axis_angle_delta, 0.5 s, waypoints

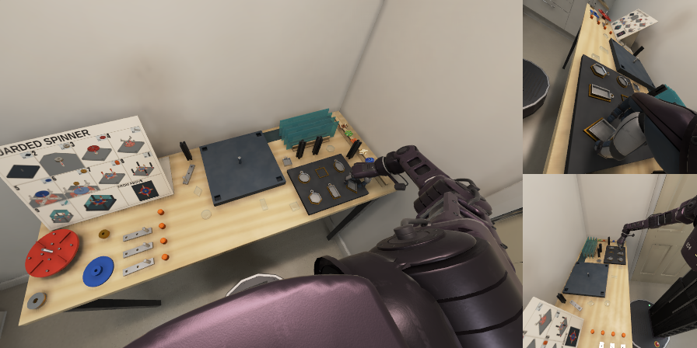R 358 -475 882, 0 0 -100, 53 85 0, 23, tips 13 15 104, 12 64 105, 5 38 53, -9 36 47, -18 35 42. Base. Camera 115 -27 1554, 50 -17 -85, -33 -95 0

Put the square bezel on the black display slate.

position: 0.5 -0.3 2.2; gripper: 2.3; thumb: -0.1 -0.1 0.0; index: 0.0 -0.1 0.0; middle: 0.0 -0.1 0.9; ring: 0.0 -0.2 0.6; little: 0.1 -0.3 0.5
base: 0.0 0.0 0.0
